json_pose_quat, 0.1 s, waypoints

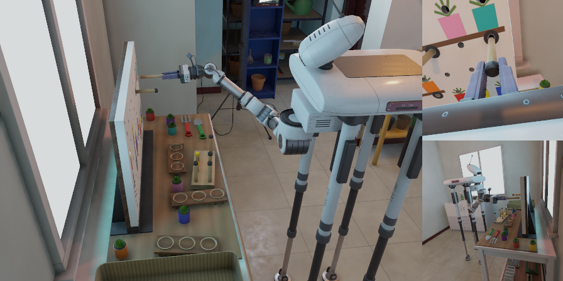R 738 -541 349, 100 3 -8, 3 -100 0, 19. Base. Camera 679 1201 1116, -8 -83 -55, -100 9 0
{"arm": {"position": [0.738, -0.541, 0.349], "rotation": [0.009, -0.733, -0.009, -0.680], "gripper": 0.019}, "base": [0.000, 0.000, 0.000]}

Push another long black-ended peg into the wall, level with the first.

{"arm": {"position": [0.749, -0.542, 0.349], "gripper": 0.000}}
